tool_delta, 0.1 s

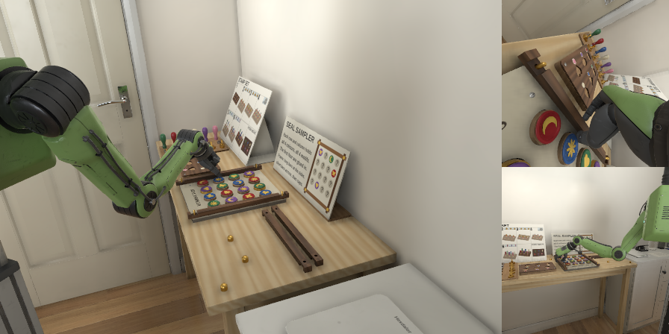R -155 530 1234, 51 84 17, -28 -3 96, 11, tips 15 29 124, 16 67 126, 7 43 70, -10 39 65. Base. Camera 561, -3 39 92, 100 7 0

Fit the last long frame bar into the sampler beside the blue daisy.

R491500485500500500506t501495501i500500500m499500501r500500501 B500500500
